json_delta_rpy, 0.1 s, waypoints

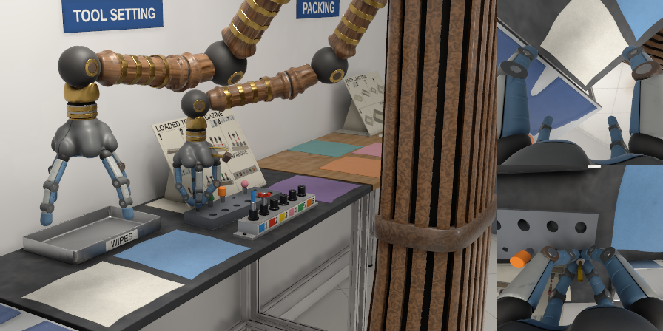R 590 6 70, 0 0 -100, 73 69 0, 9, tips 0 -15 178, 15 0 178, 0 14 178, -14 0 179. L 438 570 231, 0 0 -100, 0 -100 0, 195, tips 0 110 179, 110 0 179, 0 -110 179, -110 0 179. Base. Camera -584 1523 648, 53 -81 -24, -84 -55 0

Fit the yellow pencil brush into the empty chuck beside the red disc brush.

{"right": {"position": {"x": -0.1, "y": 0.1, "z": 18.5}, "rotation": {"roll": 0.1, "pitch": 0.0, "yaw": -0.9}, "grip": 0.00, "thumb": {"thumb_x": 0.0, "thumb_y": 22.9, "thumb_z": -15.0}, "index": {"index_x": -33.7, "index_y": -0.1, "index_z": -24.7}, "middle": {"middle_x": 0.0, "middle_y": -33.0, "middle_z": -25.0}, "ring": {"ring_x": 34.0, "ring_y": -0.1, "ring_z": -25.0}}, "left": {"position": {"x": 0.2, "y": 0.1, "z": -0.2}, "rotation": {"roll": 0.0, "pitch": -0.1, "yaw": 0.0}}}
